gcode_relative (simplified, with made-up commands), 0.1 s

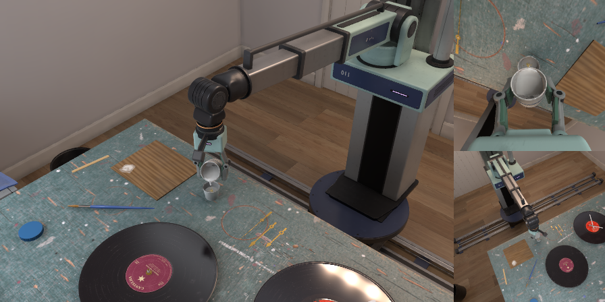R 859 -22 63, 3 2 -100, 50 -87 0, 52. Camera 1501 663 879, -56 -55 -62, -68 73 -3

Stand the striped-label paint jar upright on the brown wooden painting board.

G91 G1 X0.0 Y0.0 Z0.0 A0.1 B-0.1 C0.0 S46.4
